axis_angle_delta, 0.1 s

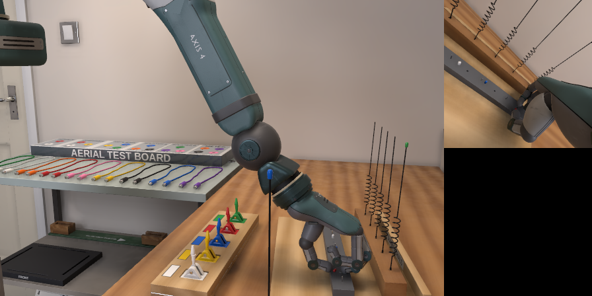R 118 -665 19, -3 -7 -100, 11 -99 6, 4, tips 18 33 106, 18 61 108, 6 43 74. Base. Camera -522 -756 342, 90 40 -19, 40 -92 -1

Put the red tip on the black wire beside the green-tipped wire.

position: 0.0 0.0 0.0; gripper: 0.0; thumb: 0.0 0.4 0.0; index: 0.1 -0.5 0.0; middle: 0.0 0.0 0.0
base: 0.0 0.0 0.0
